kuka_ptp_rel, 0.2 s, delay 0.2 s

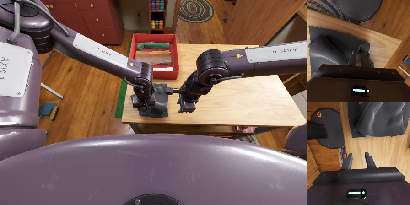R joints 107 45 -116 132 -66 -3 84, 342 -127 97, 6 7 -100, 100 0 6, 39. L joints 104 11 -128 110 -56 3 15, 366 61 20, -1 6 -100, -18 98 6, 14. Torso joints 710. Base. Head 0 63. Camera 108 9 603, 46 -1 -89, 0 -100 1

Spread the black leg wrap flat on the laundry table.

R: PTP_REL {A1 0.00, A2 -0.06, A3 0.02, A4 0.00, A5 -0.01, A6 0.01, A7 0.06}
L: PTP_REL {A1 0.07, A2 0.61, A3 -0.17, A4 0.31, A5 0.28, A6 -0.27, A7 -0.29}
L: GRIP(6.9)
